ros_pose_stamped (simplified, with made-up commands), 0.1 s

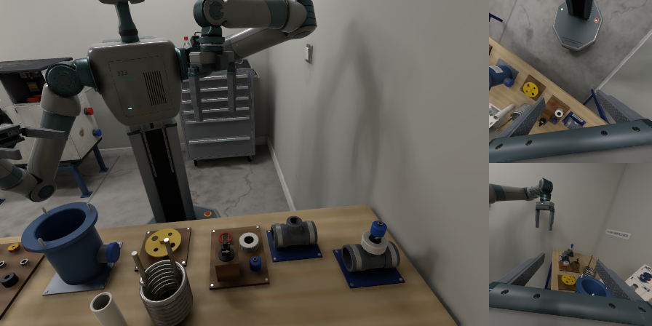R 427 -286 292, 53 84 -7, 84 -52 14, 128. L 467 175 301, 11 -8 -99, -44 89 -12, 128. Base. Camera 1166 -31 568, -78 32 -53, 41 91 -5
right_pose: {position: {x: 0.4266, y: -0.2861, z: 0.2920}, orientation: {x: -0.615, y: -0.396, z: -0.618, w: 0.288}}
right_gripper: {position: 0.1280}
left_pose: {position: {x: 0.4670, y: 0.1749, z: 0.3009}, orientation: {x: -0.226, y: 0.972, z: -0.051, w: 0.044}}
left_gripper: {position: 0.1280}
base: {forward: 0.0000, left: 0.0000, turn_left: 0.000}

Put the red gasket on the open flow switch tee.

right_pose: {position: {x: 0.4265, y: -0.2862, z: 0.2921}, orientation: {x: -0.615, y: -0.396, z: -0.618, w: 0.288}}
left_pose: {position: {x: 0.5210, y: 0.1608, z: 0.2552}, orientation: {x: -0.412, y: 0.901, z: -0.117, w: 0.071}}
